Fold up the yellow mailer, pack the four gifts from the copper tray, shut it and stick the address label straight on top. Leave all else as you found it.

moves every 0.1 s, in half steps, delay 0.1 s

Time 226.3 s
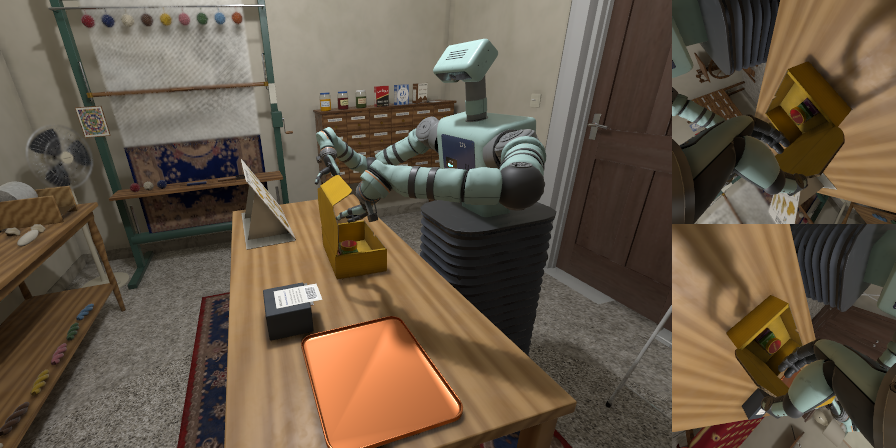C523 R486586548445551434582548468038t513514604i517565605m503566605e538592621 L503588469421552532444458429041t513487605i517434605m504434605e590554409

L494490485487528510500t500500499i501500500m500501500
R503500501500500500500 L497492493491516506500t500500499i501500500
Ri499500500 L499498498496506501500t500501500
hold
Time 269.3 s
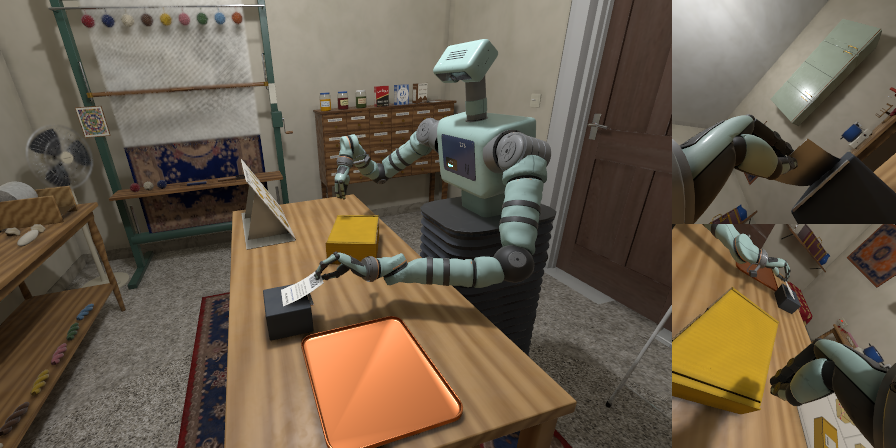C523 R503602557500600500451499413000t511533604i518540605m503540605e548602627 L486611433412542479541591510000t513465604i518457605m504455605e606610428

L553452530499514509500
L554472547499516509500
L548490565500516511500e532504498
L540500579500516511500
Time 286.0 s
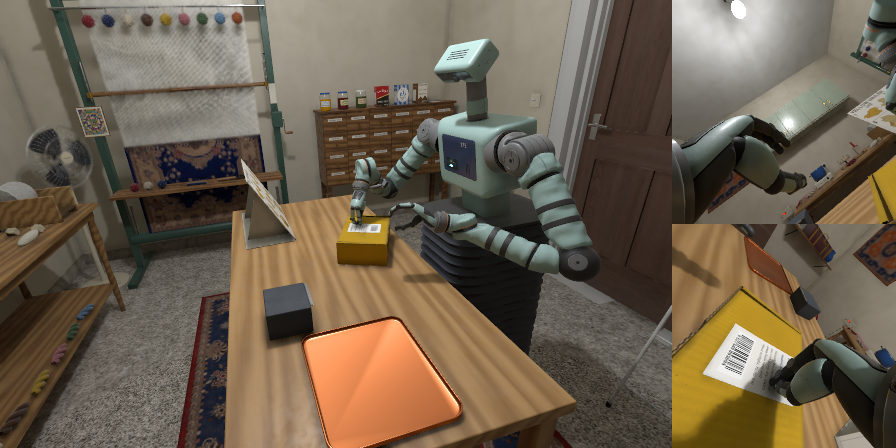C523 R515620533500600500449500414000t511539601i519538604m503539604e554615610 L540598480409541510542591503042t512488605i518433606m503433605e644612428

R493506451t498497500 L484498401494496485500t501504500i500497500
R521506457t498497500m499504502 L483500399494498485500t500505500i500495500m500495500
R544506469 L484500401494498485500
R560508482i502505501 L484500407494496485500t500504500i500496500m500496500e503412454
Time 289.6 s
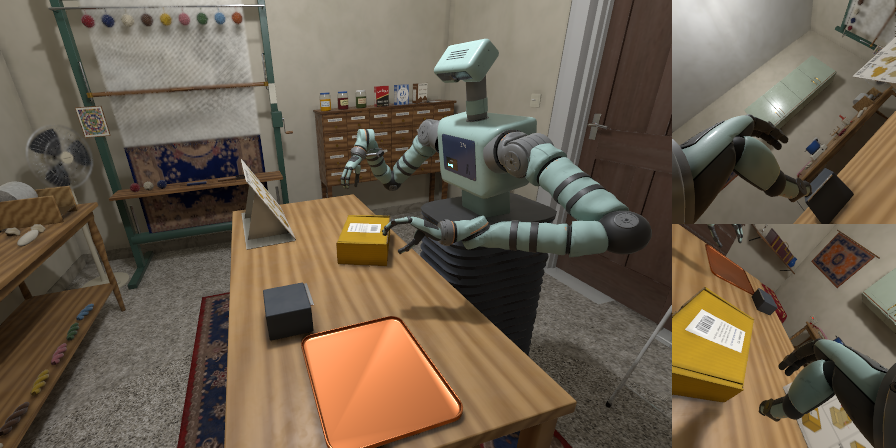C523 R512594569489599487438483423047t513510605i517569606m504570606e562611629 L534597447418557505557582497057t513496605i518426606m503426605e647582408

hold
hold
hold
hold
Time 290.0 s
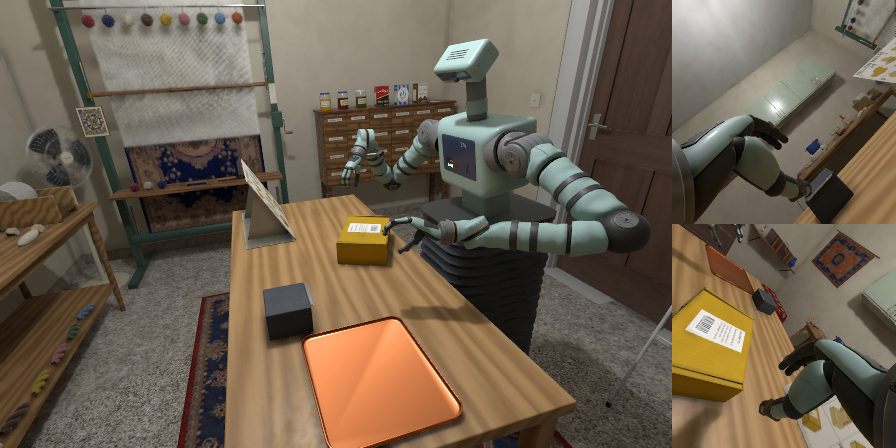C523 R512594569489599487438483423047t513510605i517569606m504570606e562611629 L534597447418557505557582497057t513496605i518426606m503426605e647582408

done
